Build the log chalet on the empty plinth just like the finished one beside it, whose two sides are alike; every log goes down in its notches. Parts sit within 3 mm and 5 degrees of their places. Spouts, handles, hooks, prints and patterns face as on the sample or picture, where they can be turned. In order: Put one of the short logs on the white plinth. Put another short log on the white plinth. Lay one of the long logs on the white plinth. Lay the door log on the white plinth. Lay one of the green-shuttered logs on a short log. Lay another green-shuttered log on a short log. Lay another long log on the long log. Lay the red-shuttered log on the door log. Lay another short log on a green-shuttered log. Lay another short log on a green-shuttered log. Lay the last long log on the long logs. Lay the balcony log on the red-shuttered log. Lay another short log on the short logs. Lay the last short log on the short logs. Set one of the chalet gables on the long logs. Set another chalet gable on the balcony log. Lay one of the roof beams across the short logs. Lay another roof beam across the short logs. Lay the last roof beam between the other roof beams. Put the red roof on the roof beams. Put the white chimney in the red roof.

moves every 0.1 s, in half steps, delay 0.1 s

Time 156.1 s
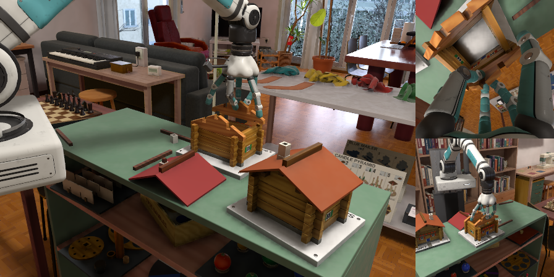C523 R521584504500600500562500579009t500487645i589471645m507510645r493510645l411471645e451483441

R498512498
R498516498
R498514498
R498514498
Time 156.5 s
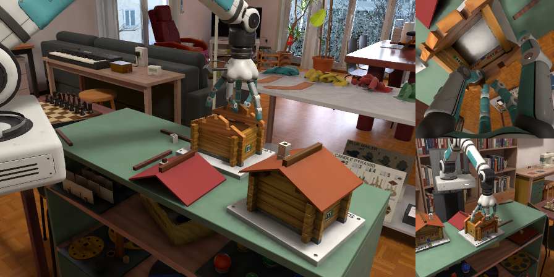C523 R521586504500600500562500579009t500487645i589471645m507510645r493510645l411471645e452483441

R498512498t500516490m494487492r506487492
R499510496t500506497m499495498r502495498
R501506496t500499500m501500500r499500500
hold
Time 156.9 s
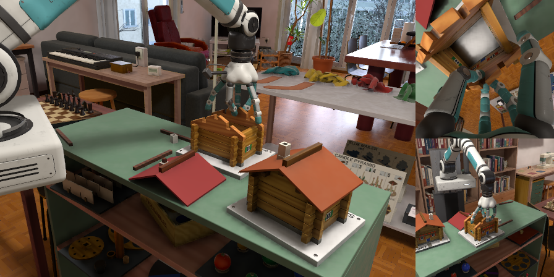C523 R521588504500600500562500579012t500485646i589471645m507511646r493511646l411471645e452484441

Rt500500499m501501499r499501499
Rt500500499
R498502498t500498500m502502500r498502500
Rt500494500i508497496m504505501r496505501l492497496
Rt500493500i515495491m505506501r495506501l485495491
Rt500495501i516495491m503504501r496504501l484495491
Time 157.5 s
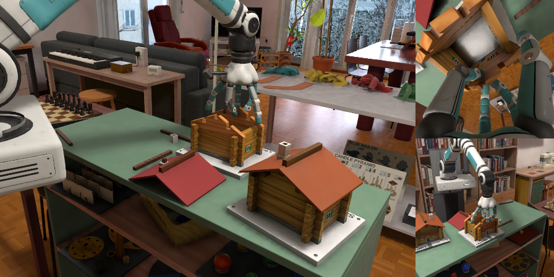C523 R521589504500600500562500579018t500483645i590471645m509513645r491514645l410471644e452484442

R499498496t500498501i515495490m502502501l485495489
R499486496i511497492l490497492
R498468498l495498495
R494442499i504499496
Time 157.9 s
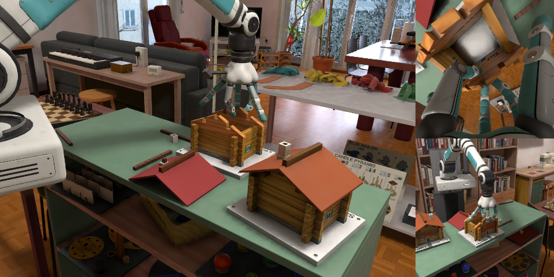C523 R521588504500600500562500579028t500478646i609465633m513518646r487517646l392465634e452484441

R482428498t500501500m499499500r501500500l495498495
R449446502500502498500t500502499m499499499
R415476506t500507497i498500502m496494497r504495498l497499497
R398502509500504500500t500502500i501499499m499499500r501498500l496499496
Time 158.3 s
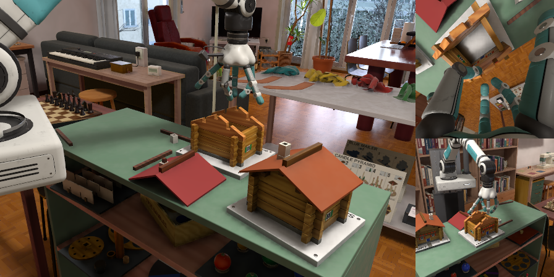C523 R513575505501600500562499578026t500479646i612464629m512517646r488517646l391465633e443474438

R397520506500506502500t500504498i499500501m498497498r502497498l497499497
R399530507500506502500t500497502i501500499m501502502r499501501l495499496
R399530507500506500500t500501500i501500499m500499500r500499500
R399530507500506500500t500505498i499500501m497496498r503496498l498500499
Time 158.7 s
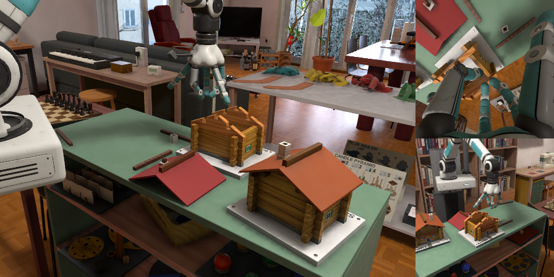C523 R494578507501600500565500576019t500483645i611464631m510514645r490514645l392465633e436470437

R397530506502506502500t500499501i502499498m501501501r499501501l497499497
R396530508502506502500i503499497m501502501
R398528509i503499497
R398528509500504500500
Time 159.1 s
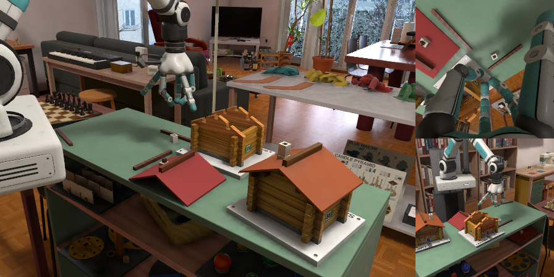C523 R471585510501600500569500573020t500482646i611464631m510514646r490514646l388464630e427466437

R399530507500506500500
R399530507500506502500
R399528507502506502500
R398528509502506500500
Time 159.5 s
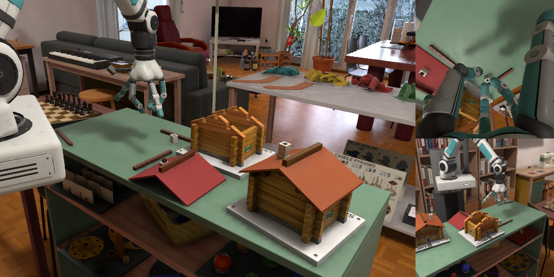C523 R449591512501600499571500570023t500481647i612464630m511516646r489516646l387464629e419465439

R396528508502506500500
R397530506500506502500
R399530507500506502500
R398530509
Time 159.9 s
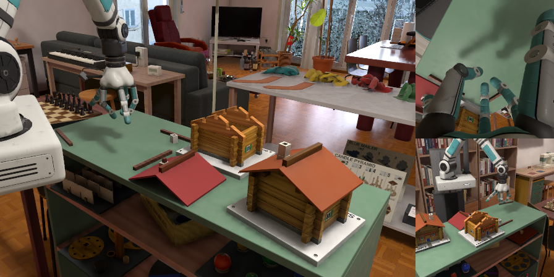C523 R424598515501600500575500566023t500481647i612464630m511516646r489516646l387464629e409465443

R398530509502504500500
R398530509502506502500
R399528507500506502500
R405528506500506500500
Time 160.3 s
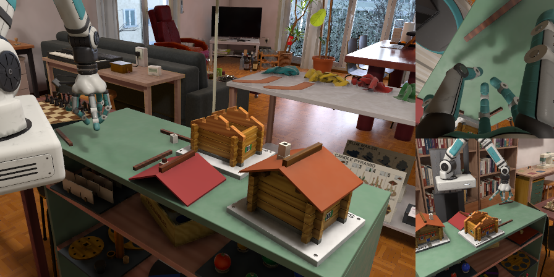C523 R404603517501600500577499564023t500481647i612464630m511516646r489516646l387464629e402468447

R415526508502504500500
R432522505502504502500
R451520502
R469516500
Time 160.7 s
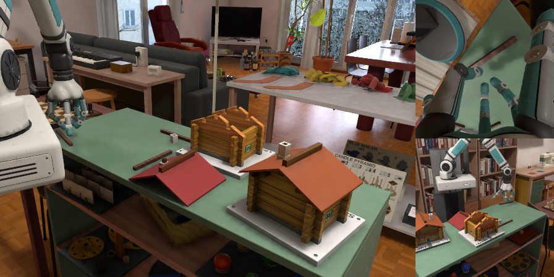C523 R384609519501600500580500560023t500481647i612464630m511516646r489516646l387464629e393472452

R482512500
R492508500
hold
hold
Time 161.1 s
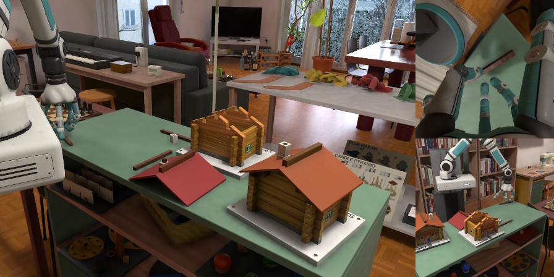C523 R381612520500600500580500560023t500481647i611464630m511516646r489516646l387464629e391473453

hold
hold
R500508498
R500516498
R500522498
